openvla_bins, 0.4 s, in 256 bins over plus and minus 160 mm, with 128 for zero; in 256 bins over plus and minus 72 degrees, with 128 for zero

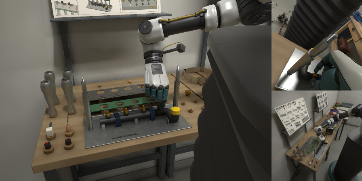R 83 45 670, 1 90 43, 11 43 -90, 7, tips 13 31 124, 16 62 125, 7 43 72, -9 40 63, -21 39 57. Base. Camera 393, -2 -90 -44

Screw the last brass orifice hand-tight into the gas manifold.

128 128 128 127 105 116 0 129 136 126 129 121 126 128 128 127 128 129 127 128 128 127 128 128 128
